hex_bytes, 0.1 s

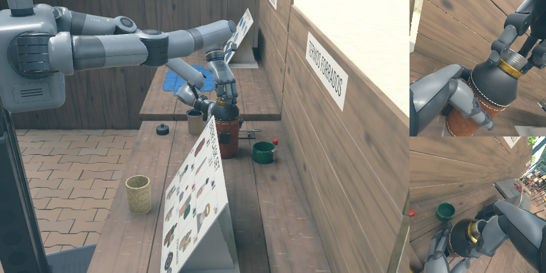R 68 539 1328, -2 100 2, 35 2 -93, 65, tips 16 5 123, 27 86 125, 6 87 124, -13 41 59. L 67 638 1336, 19 36 -91, -98 0 -20, 96, tips 17 12 122, 29 -105 124, 6 -100 126, -17 -97 122. Base. Camera 750, 0 46 89, 100 1 0

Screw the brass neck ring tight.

8017FB7FC7FE7FF7D552E8008008007F77ED8018007DC8018017FE80F80080080080080080022D800800800800800800800800800800800800800800800
